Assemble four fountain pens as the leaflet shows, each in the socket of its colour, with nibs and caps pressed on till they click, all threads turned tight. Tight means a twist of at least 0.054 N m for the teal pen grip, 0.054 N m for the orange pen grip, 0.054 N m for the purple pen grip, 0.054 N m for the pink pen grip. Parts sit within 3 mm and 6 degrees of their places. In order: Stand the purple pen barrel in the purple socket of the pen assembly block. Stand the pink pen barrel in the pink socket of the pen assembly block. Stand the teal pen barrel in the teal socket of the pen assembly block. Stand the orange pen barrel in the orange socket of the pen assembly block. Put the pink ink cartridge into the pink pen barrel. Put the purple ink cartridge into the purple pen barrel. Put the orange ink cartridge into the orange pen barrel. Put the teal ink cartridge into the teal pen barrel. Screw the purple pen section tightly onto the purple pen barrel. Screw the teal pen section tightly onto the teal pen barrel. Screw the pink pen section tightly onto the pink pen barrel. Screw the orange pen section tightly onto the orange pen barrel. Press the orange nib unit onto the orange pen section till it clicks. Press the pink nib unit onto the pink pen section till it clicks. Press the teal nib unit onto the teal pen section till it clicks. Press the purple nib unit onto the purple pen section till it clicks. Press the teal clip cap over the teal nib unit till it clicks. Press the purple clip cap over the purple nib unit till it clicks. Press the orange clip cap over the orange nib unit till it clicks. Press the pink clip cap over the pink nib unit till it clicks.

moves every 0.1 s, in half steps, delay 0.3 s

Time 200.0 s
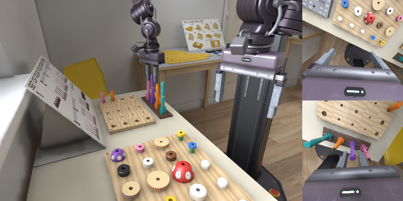C525 R501579463500600500428500570031e495463522 L554560352500600500431500573110e625520403

R470422504
R438444506
R415482508
R400516510
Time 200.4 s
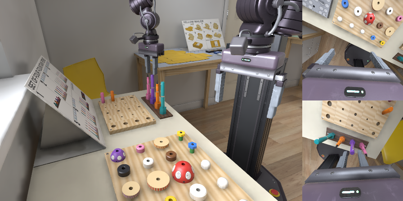C525 R499568463499600500428500570031e496458525 L554560352500600500431500573110e625520403

R398538507
R404548509
R409552508
R415558508
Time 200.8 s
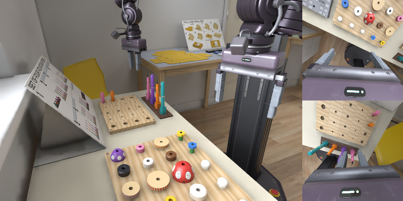C525 R479567465500600500428500570031e496455525 L554560352500600500431500573110e625520403

R426564506
R440570506e486546446
R467584505e491550443
R491588502499500502500
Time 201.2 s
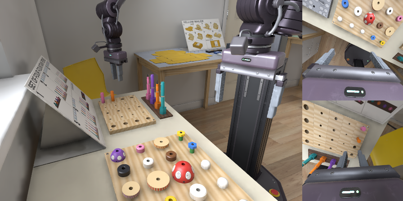C525 R459580467500600500428500570031e492464518 L554560352500600500431500573110e625520403

R504558501
hold
R503498503
hold
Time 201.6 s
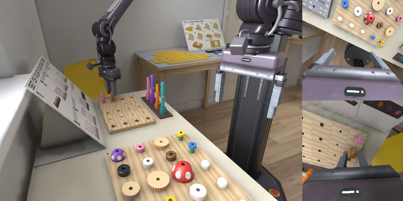C525 R453598467501600500428500570031e491475506 L553560352500600500431500573110e625520403

hold
hold
R502498499500500500469
hold
hold
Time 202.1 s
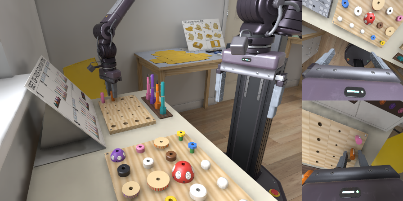C525 R453599468500600500428500570031e491477505 L554560352500600500431500573110e625520403

hold
hold
hold
hold
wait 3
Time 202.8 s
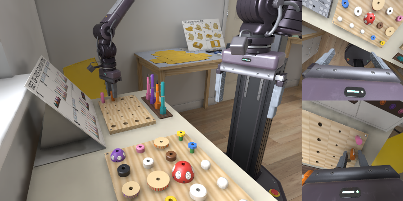C525 R452599467500600500428500570030e491477505 L554560352500600500431500573110e625520403

R504480501
R504446501
R518420495
R545414486
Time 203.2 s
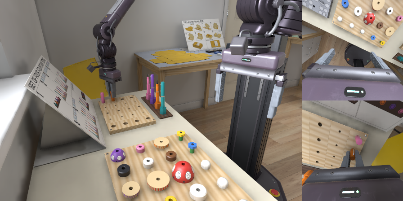C525 R452599467500600500428500570014e491477505 L554560352500600500431500573110e625520403

R566418479
R579424476
R584430474
R589436473
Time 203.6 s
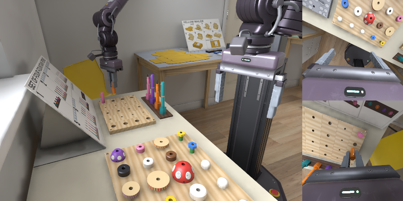C525 R457584466499600500428500570014e491468514 L553560352500600500431500573110e625520403

R591440471
R592442469
R595448470
R600458470
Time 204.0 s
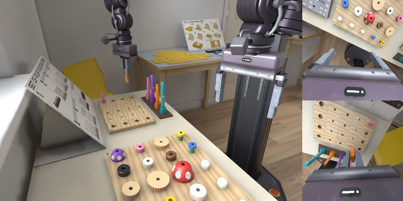C525 R475568460499600500428500570014e493460521 L554560352500600500431500573110e625520403

R591482471
R571516476e488530470
R547534486
R520530495
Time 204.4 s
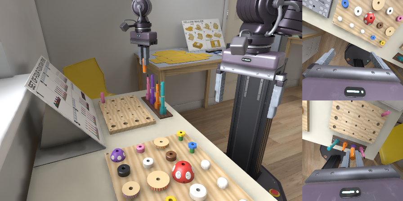C525 R496557454499600500428500570014e494459522 L554560352500600500431500573110e625520403

R506518500
hold
hold
hold
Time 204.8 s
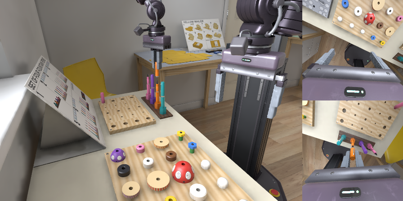C525 R506562450500600500428500570014e492464517 L553560352500600500431500573110e625520403

hold
R502516501
R502534501
R502542501
R502544499
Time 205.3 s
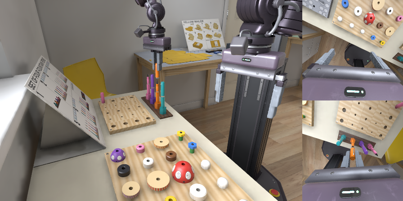C525 R506563450500600500428500570014e492464517 L554560352500600500431500573110e625520403

R502546501
R504544501
R502536501
R502528499
